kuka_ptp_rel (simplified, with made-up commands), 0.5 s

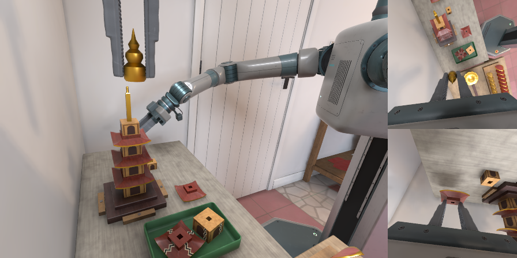R joints 79 12 -97 80 45 -38 48, 791 125 90, 58 50 -64, -66 75 0, 37. L joints -30 123 38 94 118 -91 141, 542 487 377, 0 1 -100, -88 -47 0, 26. Torso joints 619. Base. Camera 403 718 396, 22 -91 -35, -96 -26 6

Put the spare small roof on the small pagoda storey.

R: PTP_REL {A1 8.67, A2 -2.27, A3 3.22, A4 5.08, A5 6.76, A6 -8.70, A7 1.82}
R: GRIP(0.0)
L: PTP_REL {A1 -0.20, A2 -0.14, A3 -0.10, A4 0.32, A5 -0.21, A6 0.36, A7 0.17}
L: GRIP(0.4)
SET_torso({t1 3.7})
